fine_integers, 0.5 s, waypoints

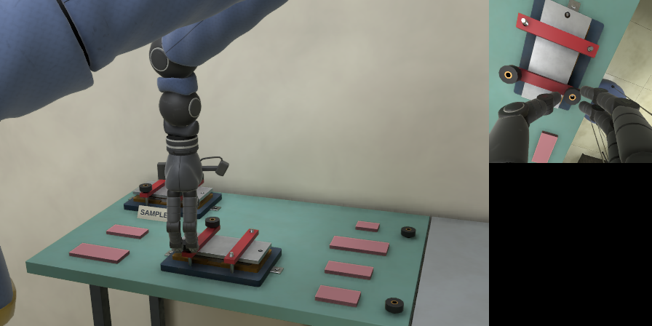R 559 11 876, 0 -1 -100, -71 -71 1, 32, tips 0 -28 176, 15 26 178, -15 27 178. Base. Camera -56 -875 1376, 62 72 -31, 75 -66 -2
55949,1115,87621,28987,-11960,-11,3190,0,-2797,17648,1517,2622,17787,-1517,2664,17816,0,0,0

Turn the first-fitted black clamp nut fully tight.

56099,967,87502,29047,-11832,-41,2261,0,-2297,17647,1517,2122,17788,-1517,2164,17816,-1,2,3
